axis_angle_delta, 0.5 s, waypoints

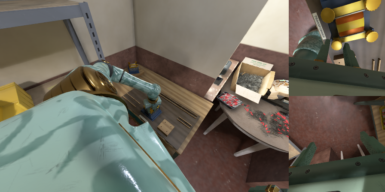R 371 -187 1086, 0 -1 -100, 0 100 -1, 110. L 319 401 926, 0 0 -100, 98 -22 0, 33. Base. Head 60 48. Camera 63 68 1547, 34 58 -74, 86 -51 0

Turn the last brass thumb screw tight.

right position: 0.0 0.0 0.0
left position: 0.0 0.0 0.0; rotation: 0.01 0.00 1.00 67.6
base: 0.0 0.0 0.0
head: -0.1 0.0
